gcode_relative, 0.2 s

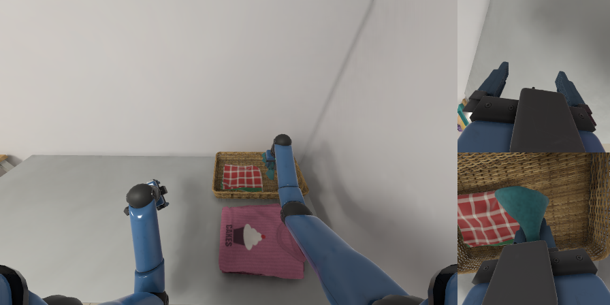R 728 -246 954, 28 0 -96, -1 -100 0, 24. L 503 308 995, 55 15 -82, -70 -45 -55, 94. Base. Head 0 42. Camera 114 0 1600, 74 0 -67, 0 -100 0

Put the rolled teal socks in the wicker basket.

T1 G91 G1 X0.1 Y-0.8 Z-12.4 A0.0 B0.5 C-0.5 S21.7
